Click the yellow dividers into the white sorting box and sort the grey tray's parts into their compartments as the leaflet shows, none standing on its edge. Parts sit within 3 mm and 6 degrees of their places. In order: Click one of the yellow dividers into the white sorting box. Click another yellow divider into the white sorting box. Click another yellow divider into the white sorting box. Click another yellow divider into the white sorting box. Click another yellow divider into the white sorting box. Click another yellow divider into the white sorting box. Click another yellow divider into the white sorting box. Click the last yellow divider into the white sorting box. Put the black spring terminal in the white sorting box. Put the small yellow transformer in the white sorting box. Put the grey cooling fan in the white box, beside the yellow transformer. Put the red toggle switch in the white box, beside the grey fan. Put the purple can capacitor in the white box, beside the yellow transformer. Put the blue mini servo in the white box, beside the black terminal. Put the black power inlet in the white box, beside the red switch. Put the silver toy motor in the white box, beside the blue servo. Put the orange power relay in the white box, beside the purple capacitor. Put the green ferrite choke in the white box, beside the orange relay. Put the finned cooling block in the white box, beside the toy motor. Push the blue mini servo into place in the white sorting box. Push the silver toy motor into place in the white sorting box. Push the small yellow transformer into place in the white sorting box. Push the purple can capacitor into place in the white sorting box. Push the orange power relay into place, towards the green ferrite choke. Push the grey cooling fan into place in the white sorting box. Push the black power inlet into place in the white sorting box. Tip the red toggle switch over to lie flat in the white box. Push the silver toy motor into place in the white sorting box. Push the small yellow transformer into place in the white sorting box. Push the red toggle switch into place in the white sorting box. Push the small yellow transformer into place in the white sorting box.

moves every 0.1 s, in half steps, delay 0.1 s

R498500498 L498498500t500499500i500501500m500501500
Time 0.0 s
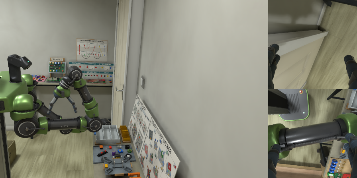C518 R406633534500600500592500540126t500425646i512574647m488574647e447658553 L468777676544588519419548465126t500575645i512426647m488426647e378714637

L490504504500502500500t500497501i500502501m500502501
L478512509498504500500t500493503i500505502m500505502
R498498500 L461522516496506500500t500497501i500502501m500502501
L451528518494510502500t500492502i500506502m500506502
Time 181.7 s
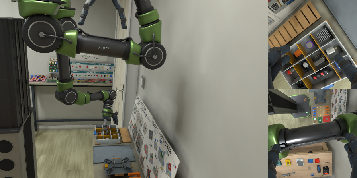C518 R472505443500600500599500517126t500425646i512574647m488574647e515531452 L474685594528596508455521413093t500556646i512445647m488445647e409611542

L487490510491470492500t500505500i500495500m500495500
L487492510490470493500t500506500i500495500m500494500
L486492511490470493500t500503500i500497500m500497500
L486490511490470493500t500505500i500495500m500495500
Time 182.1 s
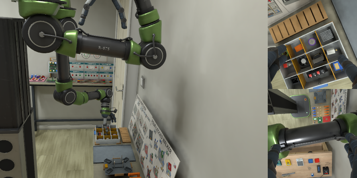C518 R472505443500600500599500517126t500425646i512574647m488574647e515531452 L472683596531595508473517405106t500562645i512439647m488439647e407612541

L486490511490470493500
L486492511487470493500t500506500i500494500m500494500
L487492510487472493500
L487492510487472493500t500505500i500495500m500495500
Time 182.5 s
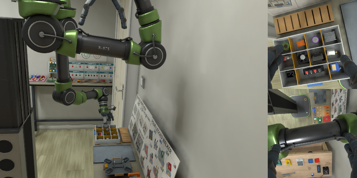C518 R472505443500600500599500517126t500425646i512574647m488574647e515531452 L470682599534594507493510401118t500568645i512433647m488433647e407612540

L487492510489470494500
L487492510489470494500t500505500i500495500m500495500
L489492509489474494500
L492494506493482496500
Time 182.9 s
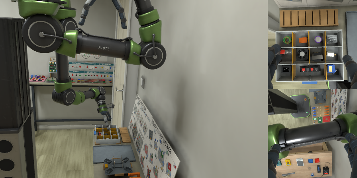C518 R472505443500600500599500517126t500425646i512574647m488574647e515531452 L468681601536593507511503401126t500574645i512427646m488427647e406612539

hold
hold
hold
L484510496504500513500
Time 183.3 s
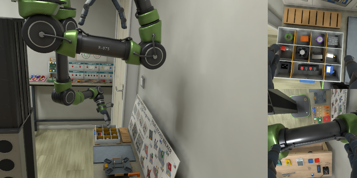C518 R472505443500600500599500517126t500425646i512574647m488574647e515531452 L468680601537593507517500401126t500575645i512426646m488426647e406612539

L469524495510498530500
L452540492517496545500
L445550490522494555500
L448552490519494549500
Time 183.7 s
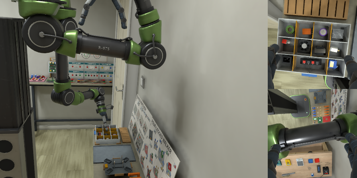C518 R472505443500600500599500517126t500425646i512574647m488574647e515531452 L461686601518597514517510402126t500575645i512426646m488426647e405611537

L462548493514496537500
L479546496509498520500
L490544499
L496534499
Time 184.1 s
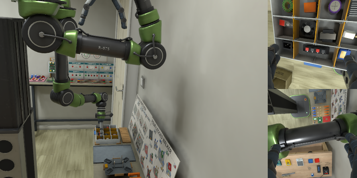C518 R472505443500600500599500517126t500425646i512574647m488574647e515531452 L455695600497598522516522404126t500575645i512426646m488426647e405612538

L499522499
L499510499500500500500
hold
hold
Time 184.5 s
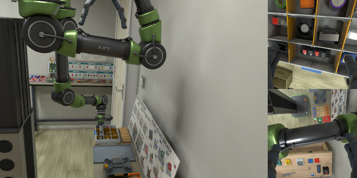C518 R472505443500600500599500517126t500425646i512574647m488574647e515531452 L455699600496598522516522404126t500575645i512426646m488426647e406611539

hold
hold
L496502499
L491500497
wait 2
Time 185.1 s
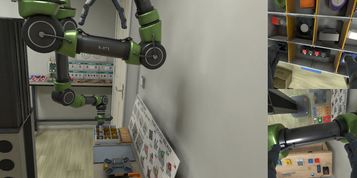C518 R472505443500600500599500517126t500425646i512574647m488574647e515531452 L454699600496598521516521404126t500575645i512426646m488426647e406612538

L497498497
L497492497t500500501
L499480499
L500466500
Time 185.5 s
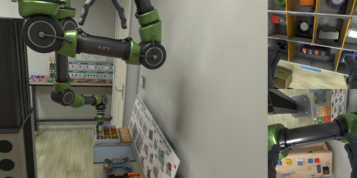C518 R472505443500600500599500517126t500425646i512574647m488574647e515531452 L454698599496598522516522404126t500575646i512426646m488426647e405612538

L507460501
L518464501t500500499
L540478505
L554490508
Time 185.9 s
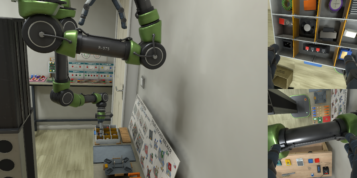C518 R472505443500600500599500517126t500425646i512574647m488574647e515531452 L456692600496597522516522404126t500575646i512426646m488426647e405612538

L557498508
L547502507
L530508504
L516516501
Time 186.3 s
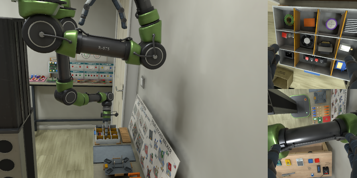C518 R472505443500600500599500517126t500425646i512574647m488574647e515531452 L466692601496597522516522404126t500575645i512426646m488426647e410611543

L506526500
L500532500
L497528497
L499518499
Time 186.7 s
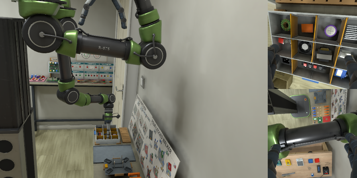C518 R472505443500600500599500517126t500425646i512574647m488574647e515531452 L467697602496598522516522404126t500575645i512426646m488426647e412611545

L499508499
hold
Lt500499501
hold
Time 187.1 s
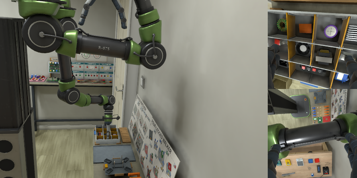C518 R472505443500600500599500517126t500425646i512574647m488574647e515531452 L467698602496598521516522404126t500576645i512426646m488426647e412611546

hold
L494502503501496501500
L490502507501490501500
L485502510503480500500
L483502509503474500500
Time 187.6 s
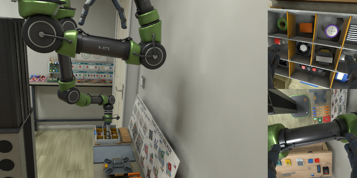C518 R472505443500600500599500517126t500425646i512574647m488574647e515531452 L466698602495598521520521404126t500577645i512426646m488426647e412611546

L487500504503478500500t500497501
hold
L496500496t500496501
L499502490
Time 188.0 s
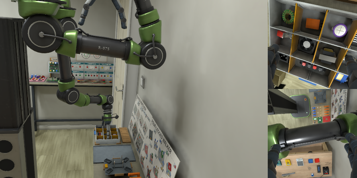C518 R472505443500600500599500517126t500425646i512574647m488574647e515531452 L465698603493598520530522407126t500576645i512426646m488426647e411611545

L498502484t500497501
L498502484t500498501
hold
L497502492t500501500
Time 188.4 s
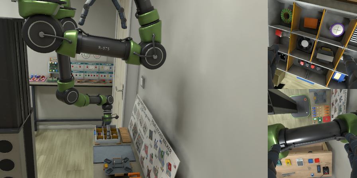C518 R472505443500600500599500517126t500425646i512574647m488574647e515531452 L465698601493598521531522407126t500573646i512426646m488426647e410611544

hold
Lt500502500
L499500499
L499494499
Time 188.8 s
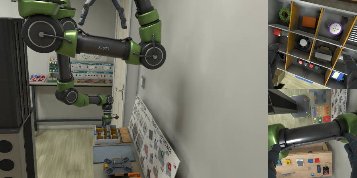C518 R472505443500600500599500517126t500425646i512574647m488574647e515531452 L465698601493598521531522407126t500574646i512426646m488426647e410611543

L499478499t500501499
L497464500t500501499
L496462504500502500500
L493470513500506500500
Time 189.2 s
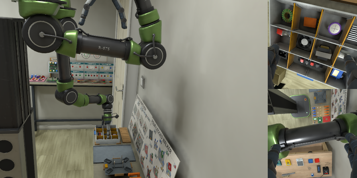C518 R472505443500600500599500517126t500425646i512574647m488574647e515531452 L465694601493597521530522407126t500575646i512426646m488426647e409611542

L489484534500512500500
L485492552500518500500
L483498557500520500500
L485502550500518500500
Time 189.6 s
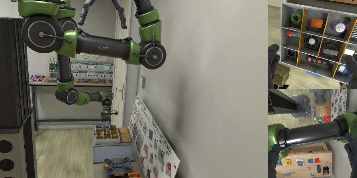C518 R472505443500600500599500517126t500425646i512574647m488574647e515531452 L463691607495598521523522405126t500575645i512426646m488426647e411611546

L490512533500512500500
L493518516
L496520504
L497516500501500501500
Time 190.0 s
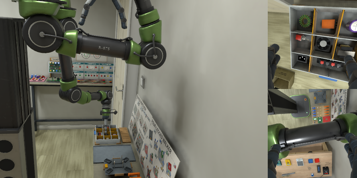C518 R472505443500600500599500517126t500425646i512574647m488574647e515531452 L462694613497598521516522404126t500575645i512426646m488426647e413611550

L499510499
hold
hold
hold
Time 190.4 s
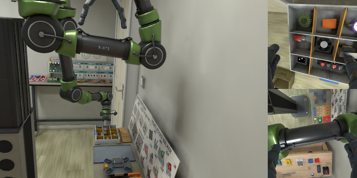C518 R471505443500600500599500517126t500425646i512574647m488574647e515531452 L461695613496598521516521404126t500576645i512426646m488426647e414610551

hold
L506504500503508500500
L516504501503514500500
L520504503503520500500t500499501
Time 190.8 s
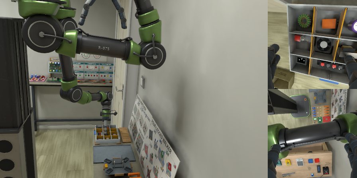C518 R472505443500600500599500517126t500425646i512574647m488574647e515531452 L462695613497598521515521403126t500576645i512426646m488426647e414610551

L521502501503520500500
L516502501
Lt500497501
L503500500
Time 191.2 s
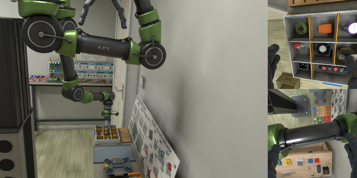C518 R472505443500600500599500517126t500425646i512574647m488574647e515531452 L465695614499598521503521402126t500577645i512426646m488426647e417610554

L499496499504500499500
L500484500t500497501
L504476499
L517476500503494500500t500499500
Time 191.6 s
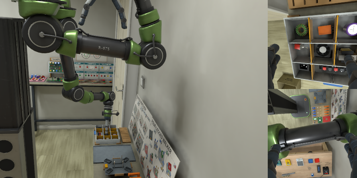C518 R472505443500600500599500517126t500425646i512574647m488574647e515531452 L466694614500598522503522402126t500574646i512426646m488426647e416610552

L531484497501488501500t500501500
L551492500500482500500
L561500501500480500500
L549512498500484500500
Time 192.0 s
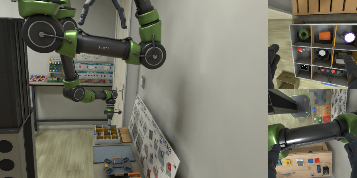C518 R472505443500600500599500517126t500425646i512574647m488574647e515531452 L473691614498597522510522403126t500575646i512426646m488426647e420609555

L530522498
L510524499
L501518499
hold
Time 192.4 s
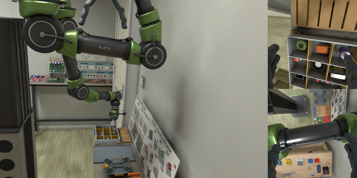C518 R472505443500600500599500517126t500425646i512574647m488574647e515531452 L478695614496597522516522404126t500575646i512426646m488426647e423608558

hold
Lt500500499
hold
hold
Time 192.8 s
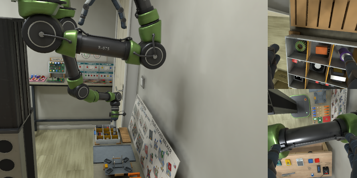C518 R471505443500600500599500517126t500425646i512574647m488574647e515531452 L478696614496598521516522404126t500575646i512426646m488426647e423608558

L497502503
L497500503
L497500506
L497500506t500500501
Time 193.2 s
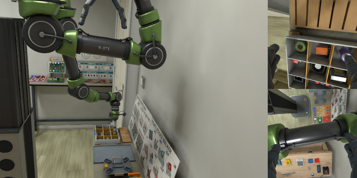C518 R472505443500600500599500517126t500425646i512574647m488574647e515531452 L478696615496598521516522404126t500576645i512426646m488426647e423608559

Lt500499501
L499498501
L497496500
L497492500t500497502
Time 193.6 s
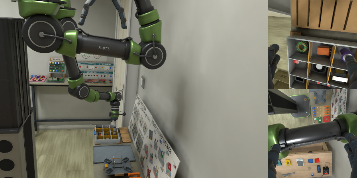C518 R472505443500600500599500517126t500425646i512574647m488574647e515531452 L478696615496598521516522404126t500577645i512426646m488426647e424608559

L496482501
L497472509
L497474528t500500499
L497484545t500501499
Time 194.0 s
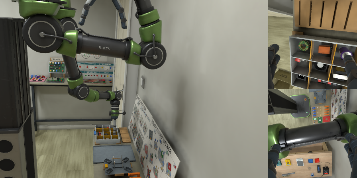C518 R472505443500600500599500517126t500425646i512574647m488574647e515531452 L478693617496597522516522404126t500574646i512426646m488426647e423608559

L498494554
L495500548
L496508533
L497516517
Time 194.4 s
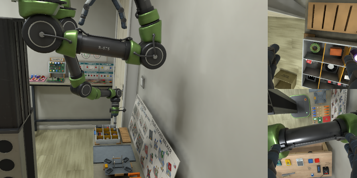C518 R472505443500600500599500517126t500425646i512574647m488574647e515531452 L477692626496598522516522404126t500575645i512426646m488426647e427605566

L497528506
L499534501
L497530497
L500520497
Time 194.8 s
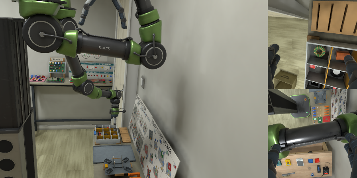C518 R472505443500600500599500517126t500425646i512574647m488574647e515531452 L477697627496598522516522404126t500575645i512426646m488426647e429604569

hold
hold
L497502497
hold
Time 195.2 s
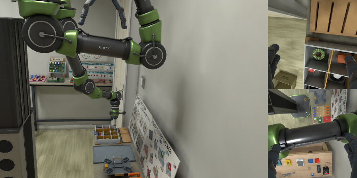C518 R472505443500600500599500517126t500425646i512574647m488574647e515531452 L477699627496598521516522404126t500576645i512426646m488426647e429603570

hold
L493502496501502499500t500499501
L486502494501506499500
L482502493501508501500t500498501
L482502493501510501500
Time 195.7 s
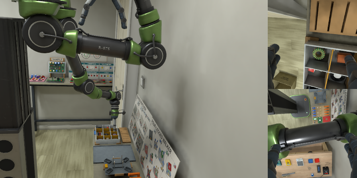C518 R472505443500600500599500517126t500425646i512574647m488574647e515531452 L477699627498598521514521403126t500576645i512426646m488426647e428604569

L490502493503516500500
L497502494503524500500
hold
L500502497
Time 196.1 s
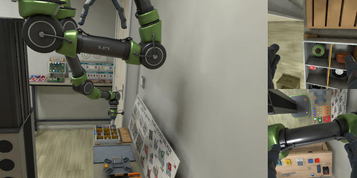C518 R472505443500600500599500517126t500425646i512574647m488574647e515531452 L476699626500598521504521402126t500575646i512426646m488426647e428604569

L503502500501504501500
L507502504
L511502508
L514500508t500498500
